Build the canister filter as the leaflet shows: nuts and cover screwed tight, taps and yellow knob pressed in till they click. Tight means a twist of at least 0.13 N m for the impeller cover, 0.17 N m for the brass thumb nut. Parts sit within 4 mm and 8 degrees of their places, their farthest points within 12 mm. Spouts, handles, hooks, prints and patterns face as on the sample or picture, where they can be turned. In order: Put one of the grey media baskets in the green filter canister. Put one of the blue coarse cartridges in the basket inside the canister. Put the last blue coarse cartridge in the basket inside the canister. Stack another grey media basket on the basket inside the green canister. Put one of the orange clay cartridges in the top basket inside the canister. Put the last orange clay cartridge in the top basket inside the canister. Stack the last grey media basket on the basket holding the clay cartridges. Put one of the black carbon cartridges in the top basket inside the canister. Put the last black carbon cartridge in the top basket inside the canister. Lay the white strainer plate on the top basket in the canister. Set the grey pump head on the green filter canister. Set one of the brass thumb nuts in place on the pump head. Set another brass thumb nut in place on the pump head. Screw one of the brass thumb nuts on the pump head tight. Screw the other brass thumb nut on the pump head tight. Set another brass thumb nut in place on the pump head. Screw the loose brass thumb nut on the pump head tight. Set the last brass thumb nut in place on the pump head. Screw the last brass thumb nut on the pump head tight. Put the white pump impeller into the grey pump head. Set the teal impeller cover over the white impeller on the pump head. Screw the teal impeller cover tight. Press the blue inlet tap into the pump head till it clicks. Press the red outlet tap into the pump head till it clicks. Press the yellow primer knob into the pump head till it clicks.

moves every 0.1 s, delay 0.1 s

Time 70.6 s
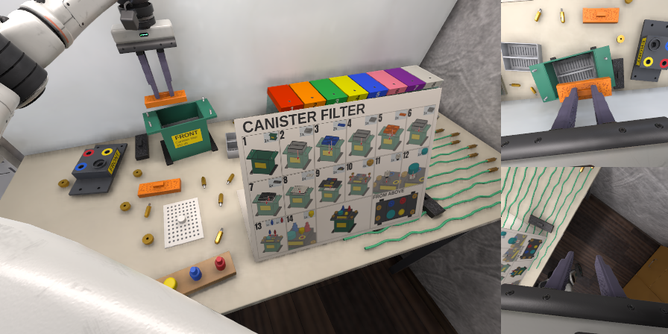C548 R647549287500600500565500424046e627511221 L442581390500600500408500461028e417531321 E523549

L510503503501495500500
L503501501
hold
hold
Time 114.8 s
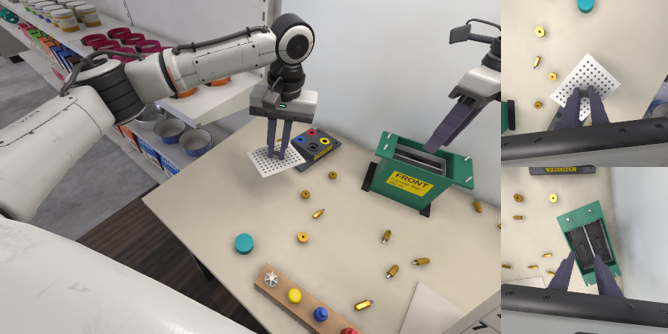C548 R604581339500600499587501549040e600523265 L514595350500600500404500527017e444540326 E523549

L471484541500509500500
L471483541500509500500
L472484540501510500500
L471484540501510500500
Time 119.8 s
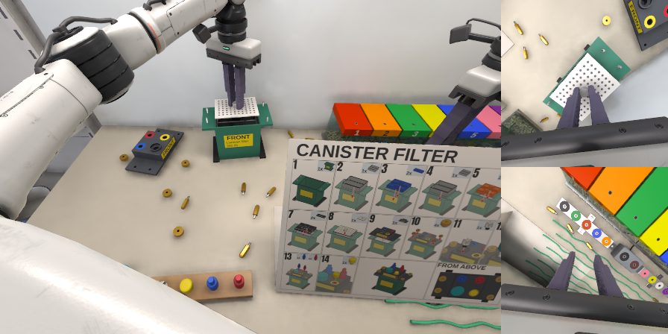C548 R605581339500600499587500548040e600522265 L490585384500600500416500554017e444532326 E523549

hold
L500500500
L500506500499500500500
L500512501
L500514501
L500512500
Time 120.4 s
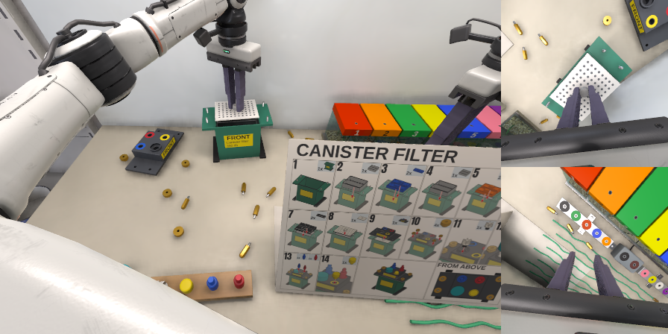C548 R605581339500600499587500548040e600522265 L490589385500600499416500554017e445534326 E523549

L500511500
L500510500
L500509500
L500508500
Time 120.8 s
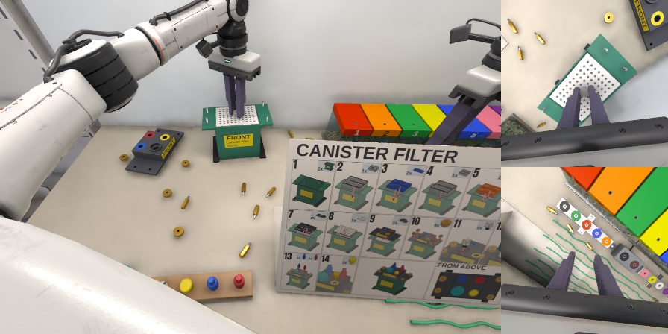C548 R605581339500600499587500548040e600522265 L490594385500600499416500554017e444537326 E523549

L500508500
L500507500
L500504500
hold
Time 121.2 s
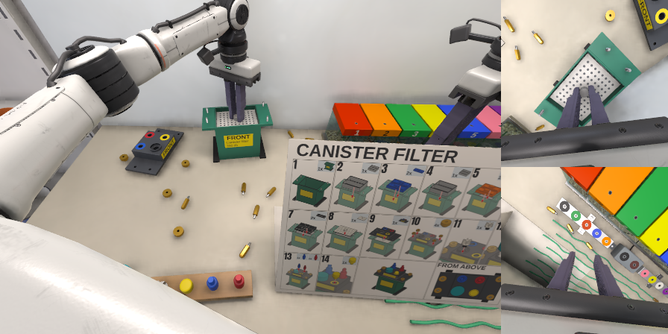C548 R605581339500600499587500548040e600522265 L490597385500600499416500554017e444538326 E523549

hold
L500500500500500500515
hold
hold
hold
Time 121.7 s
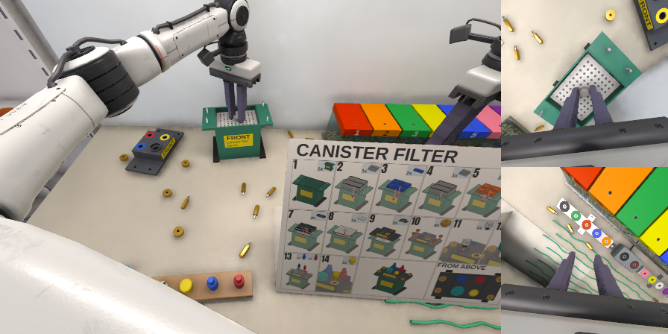C548 R605581339500600499587500548040e600522265 L490597385500600500416500554032e444538326 E523549

hold
hold
L500494500
L500483500
L494473499500499500540
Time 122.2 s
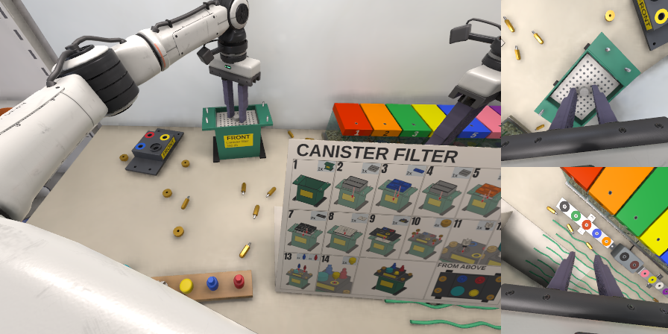C548 R605581339500600499587500548040e600522265 L490592385500600500416500554032e444537326 E523549

L485468498500498500540
L471471496500496500540
L457480493500494500540e458492496
L448488492500493500540
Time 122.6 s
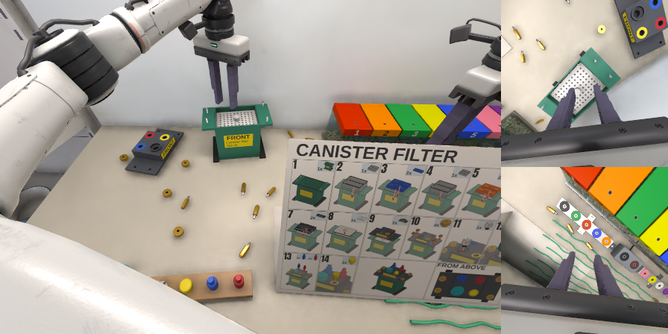C548 R605581339500600499587500548040e600522265 L478582383500600500413500549060e432532325 E523549

L446492492499493500540
L447496492499493500540
L447501491499494500540
L447508492499494500530
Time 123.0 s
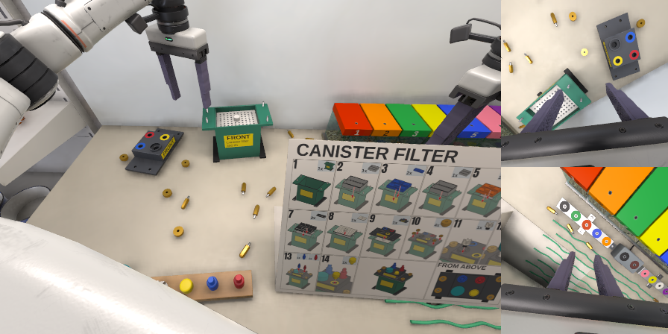C548 R605581339500600499587500548040e600522265 L454580379500600500408500539111e412533320 E523549

L449517493499493500500
L454527493500493501500
L460534494500493501500
L465539495500493500500
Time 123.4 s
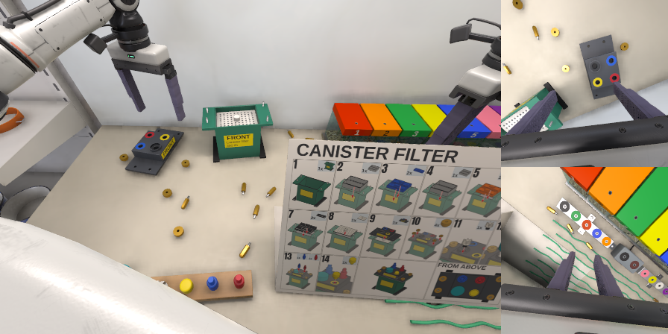C548 R605581339500600499587500548040e600522265 L434591376500600500404500529120e398538311 E523549

L468541495500494500500
L474535496500495500500e485505487
L483524497500496500500
L490514498
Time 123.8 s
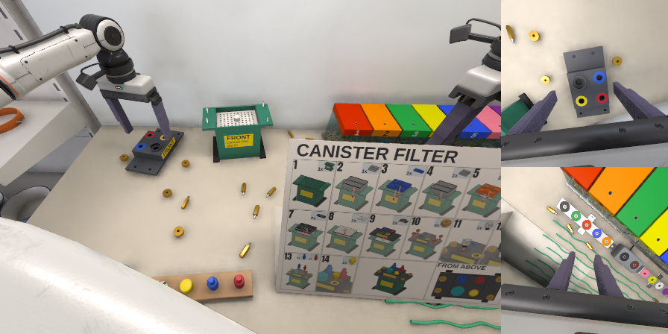C548 R605581339500600499587500548040e601523265 L422606374500600500402500521120e392541305 E523549

L496506500500499500500
hold
hold
hold
L500508500
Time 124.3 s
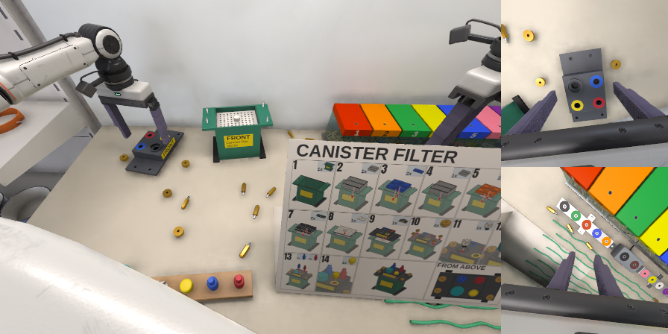C548 R605582339500600499587500548040e601523265 L421607374500600500402500521120e391542305 E523549

L500517500
L500519499
L500517500
L500515500
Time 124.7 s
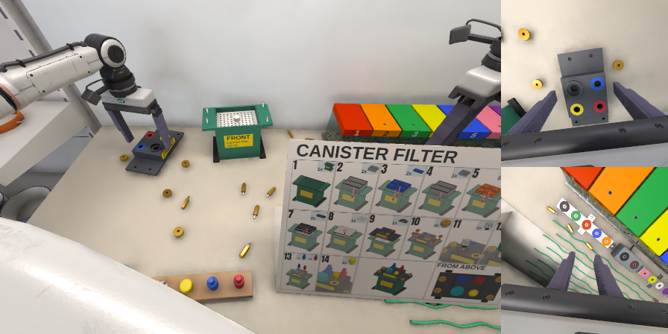C548 R605582339500600499587500548040e601523265 L421614373500600500402500521120e391544305 E523549

L500515500
L500514500
L500512500
L500507500
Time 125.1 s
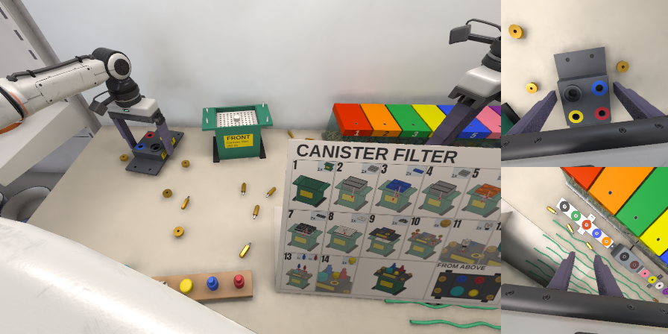C548 R605582339500600499587500548040e601523265 L421620374500600500402500521120e392546305 E523549

hold
hold
L500500500500500500460
L500500500500500500460
L500500500500500500460
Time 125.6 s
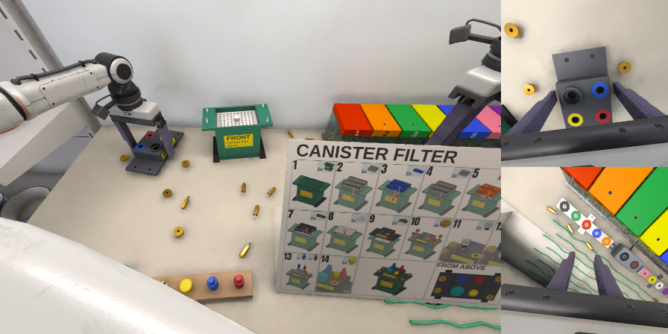C548 R605582339500600499587500548040e600523265 L421622374500600500402500521111e392546305 E523549

L500500500500500500460
L500500500500500500490
L500500500500500500490
L500500500500500500490
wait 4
L500492500500501500500
L501483500500503500500
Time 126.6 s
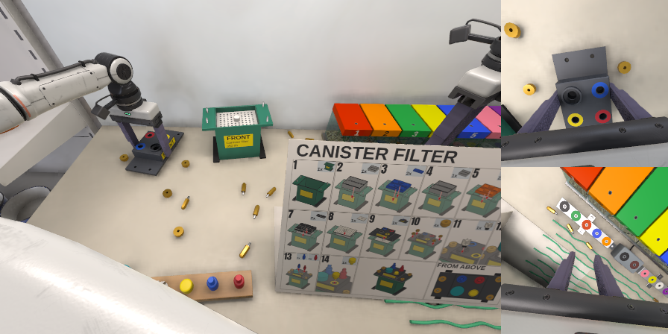C548 R605582339500600499587500548040e601523265 L421621373500600499402500521096e392546305 E523549

L502467501501507500500
L504455501502512500500
L504446500501515500500
L506446500501517499500e500484502
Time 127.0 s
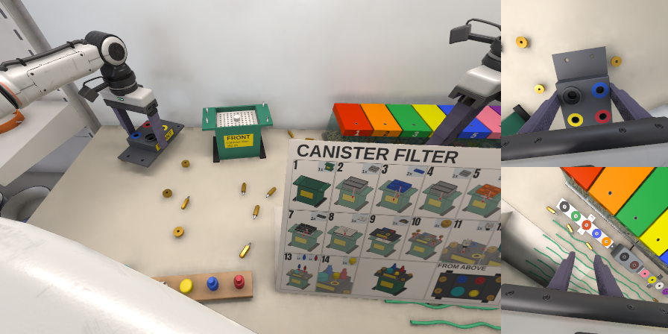C548 R605581339500600499587500548040e601522265 L422605373499600499407500537096e392542305 E523549

L511448501501517499500e505485506
L515451500501517500500e509487509
L522453500501517500500e511487509
L528457499501517500500e515488512
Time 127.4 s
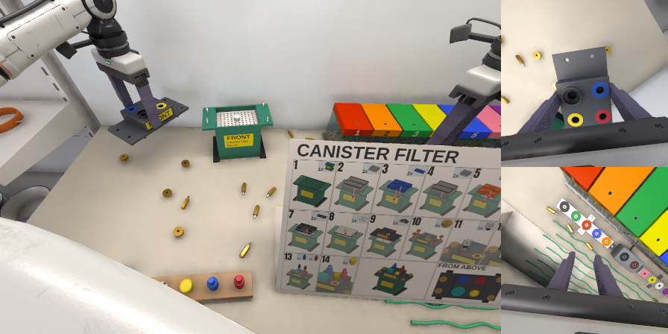C548 R605581339500600499587500548040e601522265 L428585373499600499420500561096e396535309 E523549

L536465500501517499500e520490514
Re500500500 L542475500501517499500e522492515
Re500500500 L546486500501517499500e524495514
Re500500500 L548493500501517499500e525498514
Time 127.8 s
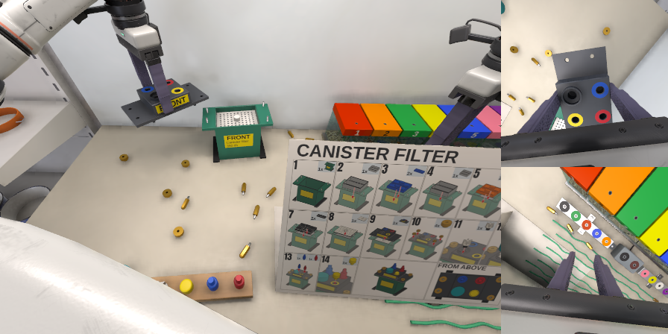C548 R605581339500600499587500548040e600522265 L446575374499600499439500579096e405532315 E523549

L548498499500517499500e528497514
L548501499500517500500
L548502499501517499500
L547503499501517499500
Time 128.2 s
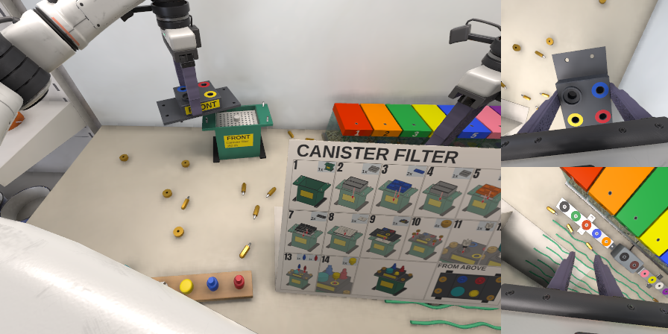C548 R605582339500600499587500548040e600522265 L467577374499600499463500593096e419532322 E523549

L545504499501517499500
L542506499501515499500
L531505500501511499500
L519503500500507499500
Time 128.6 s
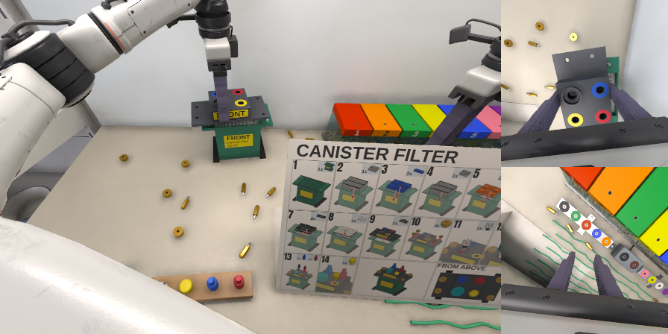C548 R605582339500600499587500548040e600522265 L484581374499600500484500599096e431533325 E523549

L508499499500504499500
hold
hold
hold
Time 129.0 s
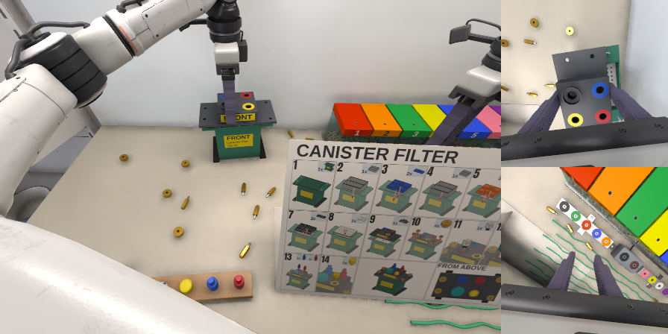C548 R605582339500600499587500548040e601522265 L487582374499600500488500599096e433534325 E523549

hold
hold
hold
L500494498500500498500
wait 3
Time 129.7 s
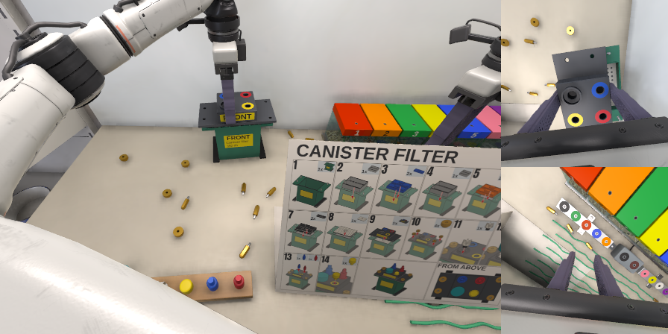C548 R605582339500600499587500548040e601522265 L486582373500600499488501599096e432534325 E523549

L500496508
L499496516501499500500
L498496519
L498497518
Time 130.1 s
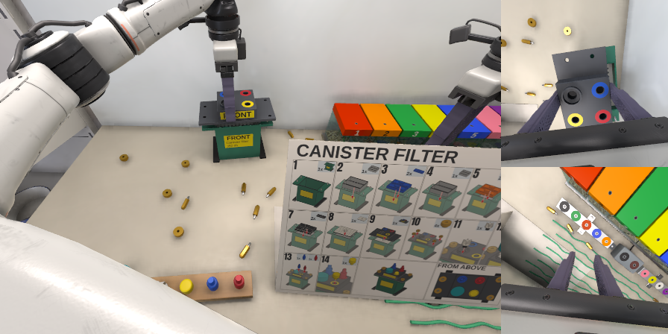C548 R605582339500600499587500548040e601522265 L486582378499600500487500599096e437533325 E523549

L498501513
L500505507
L500506502
L501505500
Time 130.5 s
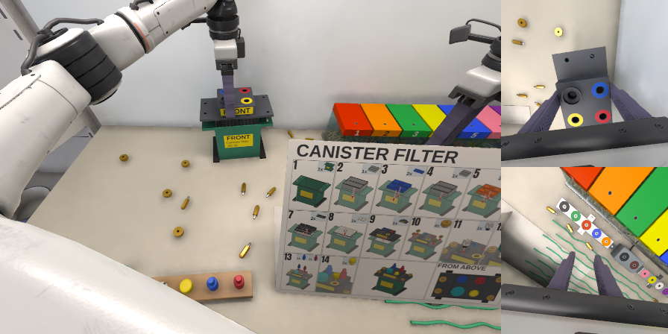C548 R605582339500600499587500548040e601522265 L485585383499600500487500599096e440533326 E523549

L501504499
L500504499
L500506499
L500507499e497502500
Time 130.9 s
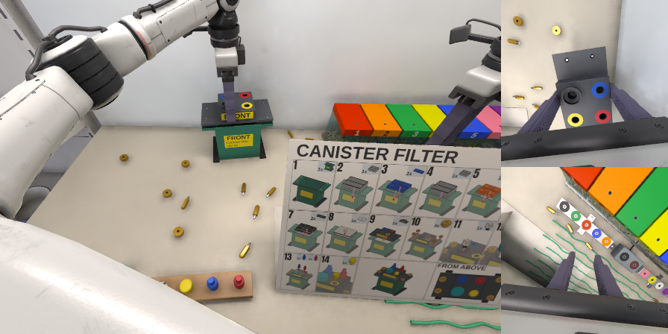C548 R605582339500600499587500548040e601522265 L485589383499600500487500599096e439535326 E523549

L500508499e496502500
L500511499e496504500
L499517499
L499521499
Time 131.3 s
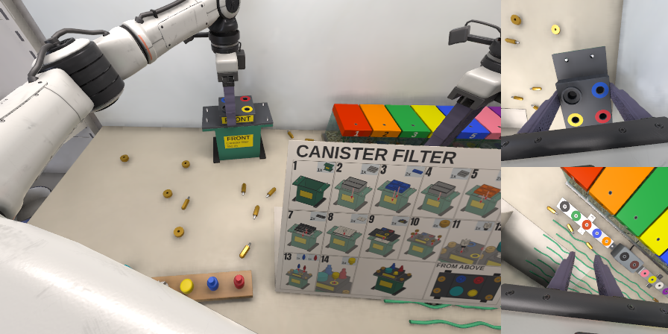C548 R605581339500600499587500548040e600523265 L486590384500600500487500599096e439535327 E523549

L499522499
hold
hold
L499514499
L499508499
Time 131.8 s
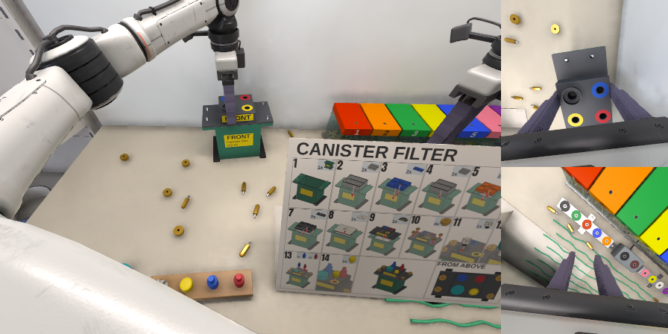C548 R605581339500600499587500548040e600522266 L486590384501600500487500599096e439535327 E523549

L499502499
L499497499
hold
hold
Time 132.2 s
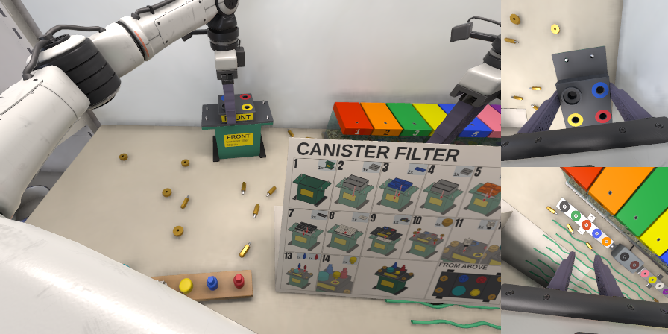C548 R605581339500600499587500548040e600522265 L486589383501600500487500599096e438534326 E523549

L500496499
hold
L500496498
L499496495500502500500
L499496490500504500500
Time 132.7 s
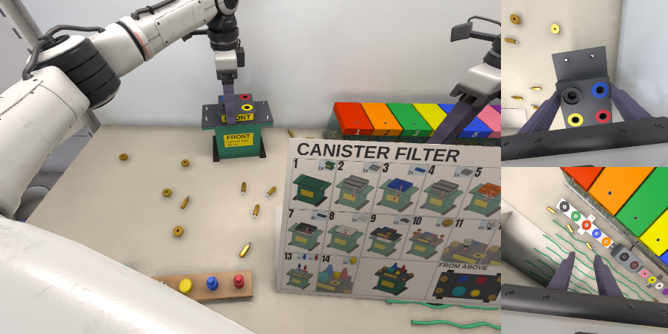C548 R604581339500600499587500548040e600522264 L485589383501600501487500599096e437535325 E523549

L499496485500506500500
L498497483499506500500
L497498482496506500500
L495499482495505501500
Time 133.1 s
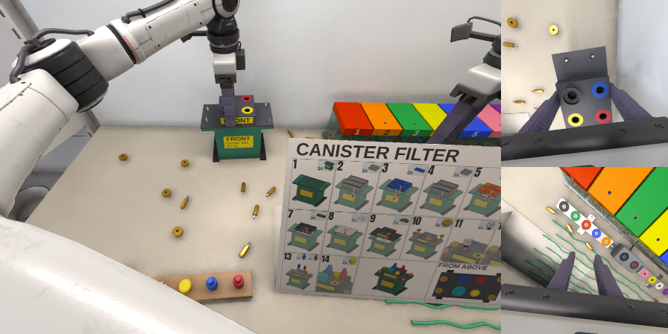C548 R604581339500600499587501548040e600522264 L486589379501600505497495600096e432536325 E523549

L494500481494503501500
L493500482493502501500
L492501484
hold
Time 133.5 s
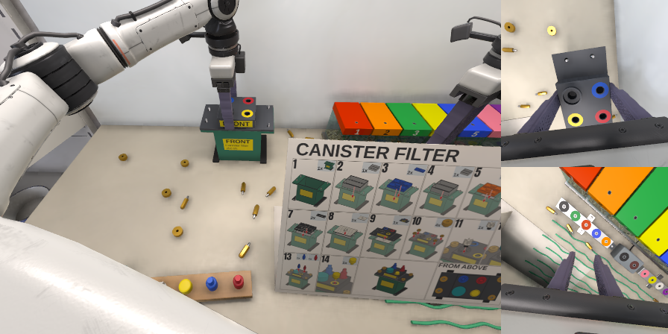C548 R604581339500600499587501548040e600522264 L487588376502600509504491600096e428536324 E523549

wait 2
L492502488
L492501488
L492500488
hold
L492499488
L492498488
hold
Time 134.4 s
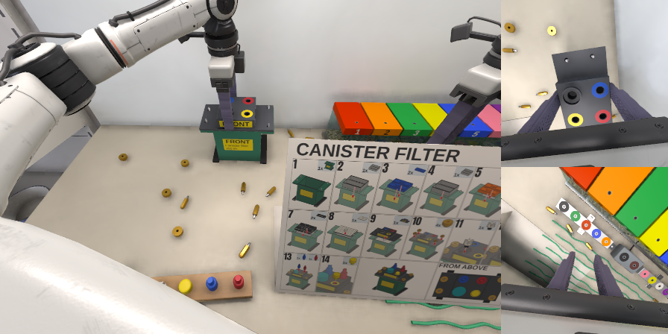C548 R604581339500600499587501548040e600522264 L487588376503600508504491600096e428536324 E523549

L496495492
hold
hold
L500494495
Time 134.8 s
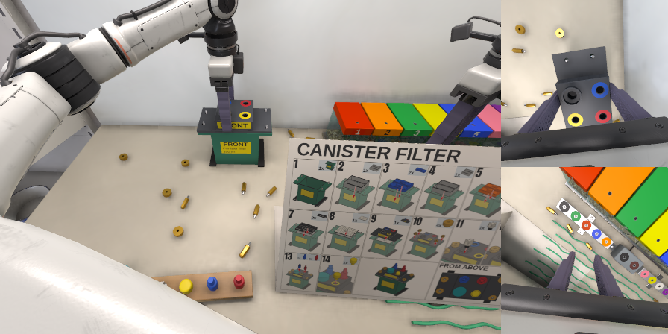C548 R605581339500600499587500548040e600522264 L485589375500600502501498600096e429536324 E523549

L500495495
L500496495
L500497495
L500498495
hold
L500499495
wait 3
L500498497
L500498499
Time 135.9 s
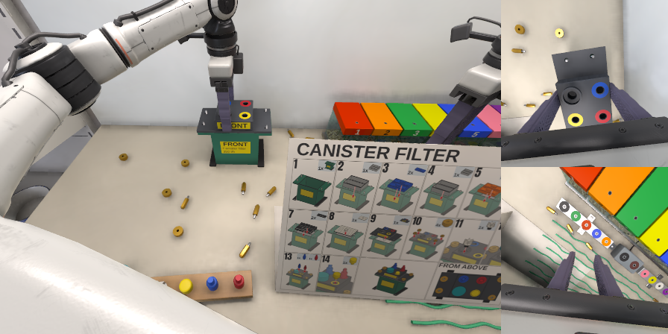C548 R605581339500600499587500548040e600522265 L485589375500600502501498600096e430536324 E523549

L500498500
L500497500
L500497499500500500500
L500496499
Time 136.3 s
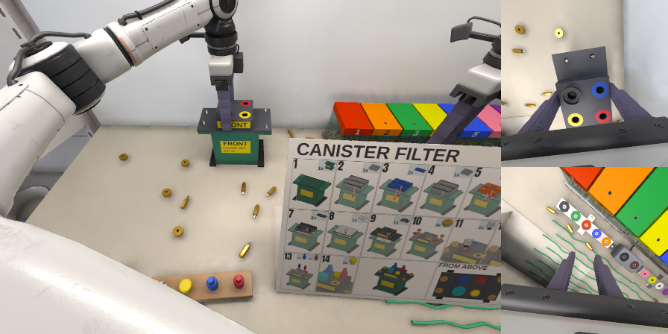C548 R605581339500600499587500548040e600522265 L485589376500600500501500600096e432536325 E523549

hold
hold
R494499500501493500500 L500500499500500501516
R487500500501485500500
R485500500501482500500
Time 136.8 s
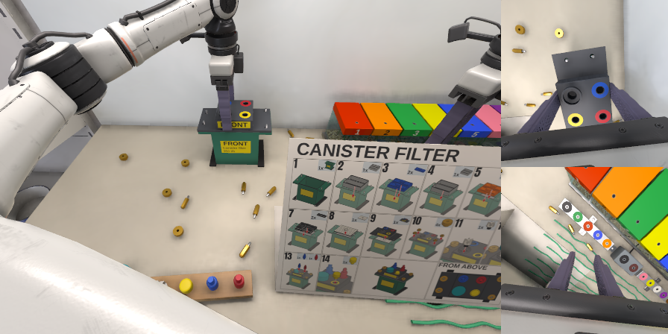C548 R601581339500600500579500561040e601522264 L485589376500600500501500600112e432536325 E523549

R485500501500482500500
R485500501500482500500
R484500501500482500500
R485500500500483500500
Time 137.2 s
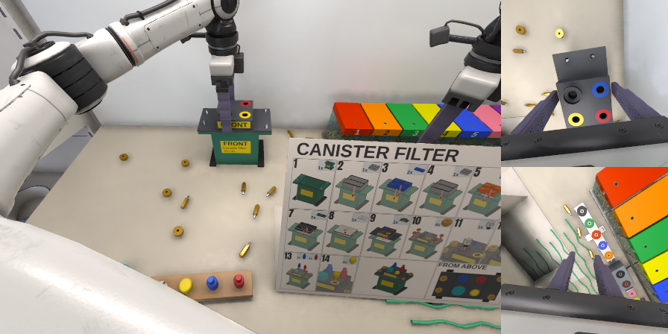C548 R595581339501600500562499578040e601522265 L485589376500600500501500600112e432536325 E523549

R485500500499483500500 L500499500
R486500501499483500500 L500490500
R487500501500485501500 L500480500
R492500500500491501500 L500475500500498500500
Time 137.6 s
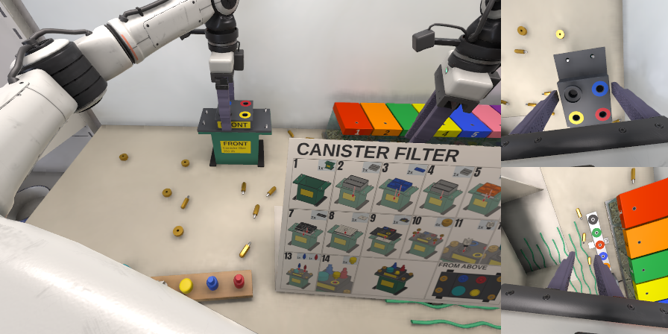C548 R589581339500600500541500591040e599522266 L485585376500600500501500600112e433534325 E523549

L499476500500496500460
L498481500500490500460e501488500
L495487501500484500460
L491492502500482500500
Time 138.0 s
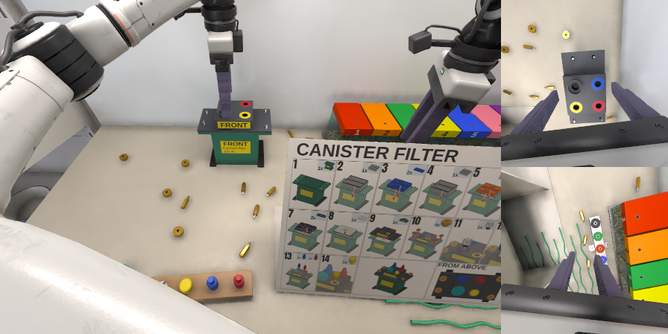C548 R588581339500600500539500592040e599522266 L484577376500600500486500599091e433530325 E523549

L489496503500482500460
L488498503500482500467
L488499503500482500500
L488498503500483500500
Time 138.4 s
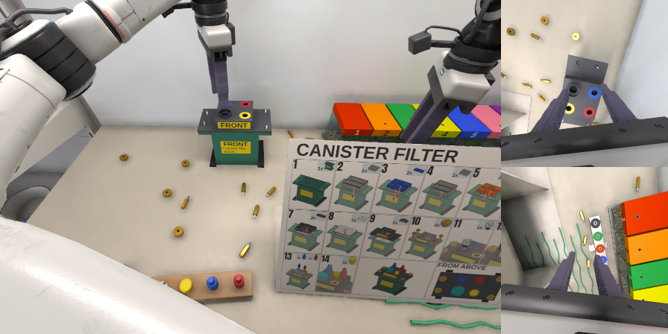C548 R588581339500600500539500592040e599522266 L479576378500600500459500591046e430530325 E523549

L490497502500485500500
L494498501500491500500
hold
hold
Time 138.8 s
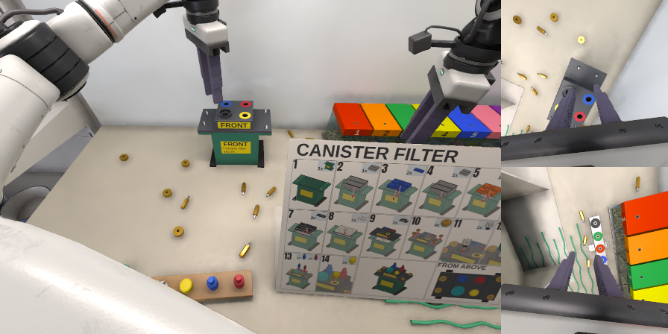C548 R588581339500600500539500592040e599522266 L476575378500600500447500585039e429530325 E523549

hold
hold
hold
L501501501
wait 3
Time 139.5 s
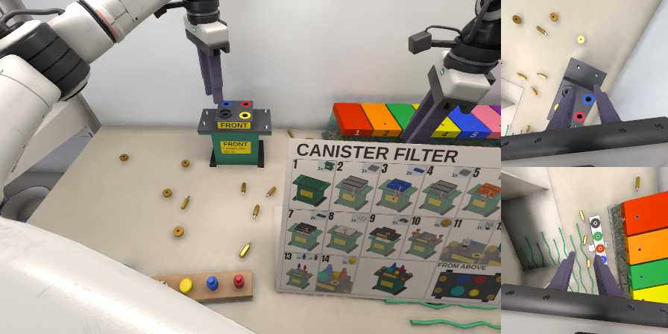C548 R588581339500600500539500592040e599522266 L476575378500600500447500585039e429530325 E523549

B498500503
B494500513
B489500526
R498499500 L497499499 B483499539
B477499550
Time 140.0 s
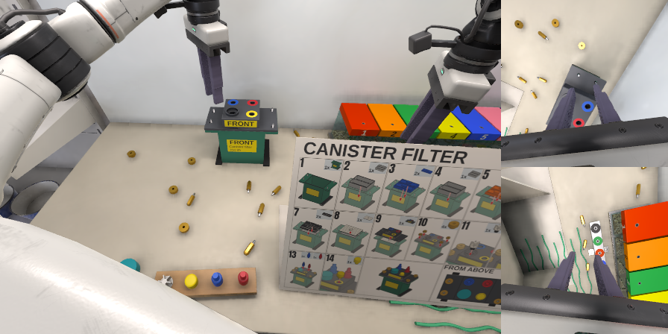C548 R588581339500600500539500592040e598522266 L476575378500600500447500585039e426530322 E523549

B473499559
R499499500 L499500499 B470498566
L499500500500499500500 B468498571
B467498574
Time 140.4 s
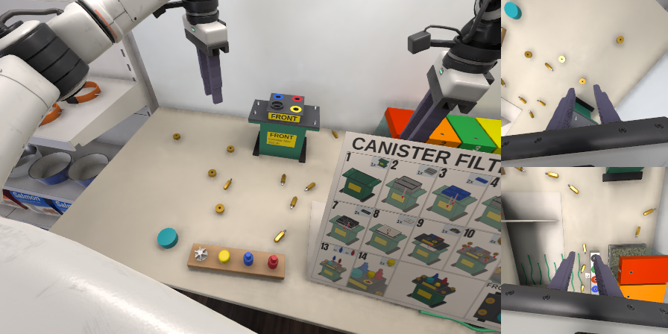C548 R588581340500600500539501592040e596522267 L476575378500600500447500584039e425531321 E523549

B468498573
R500500500 B469498569
B472498563
B476498555
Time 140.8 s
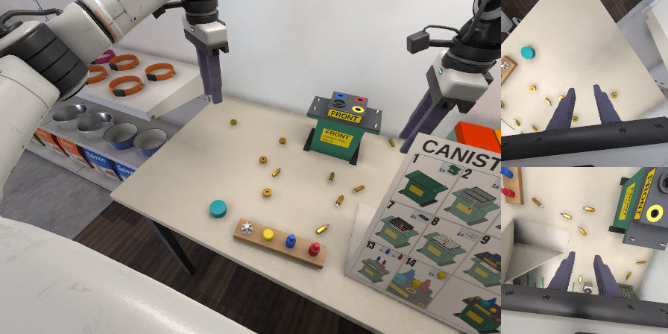C548 R588581340500600500539500592040e597522267 L476575378500600500446500584039e426530322 E523549

B480499545
R502501500 B485499534
L501501500 B491500521
L502501500
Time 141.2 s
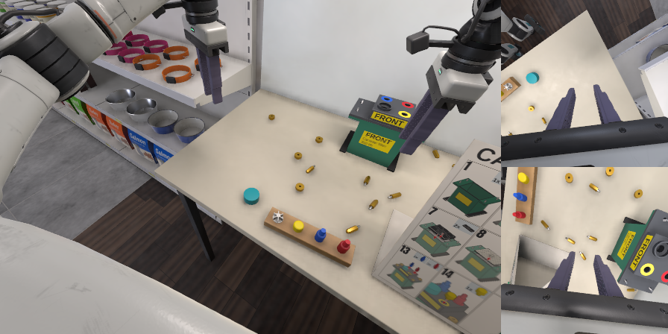C548 R588581340500600500539500592040e599522266 L476575378500600500446500584039e428531324 E523549

R502501500 L503501501500501501500
hold
L500499500500500500500
hold
